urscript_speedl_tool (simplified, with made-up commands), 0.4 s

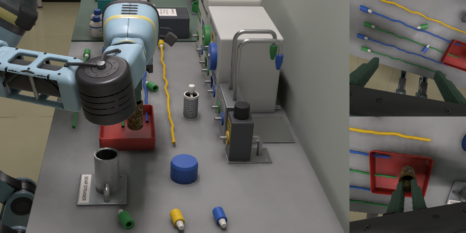R -76 604 1217, 1 100 0, 42 0 -91, 14. L -142 446 1516, -1 100 0, 17 1 -98, 110. Camera 721, 1 48 88, 100 -3 0

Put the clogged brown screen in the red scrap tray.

right: speedl(in_tool([0.000, 0.001, 0.056, 0.00, 0.00, 0.00]), a=5)
right: rq_move(255)
left: speedl(in_tool([0.000, 0.000, 0.000, 0.00, 0.00, 0.00]), a=5)
left: rq_move(0)
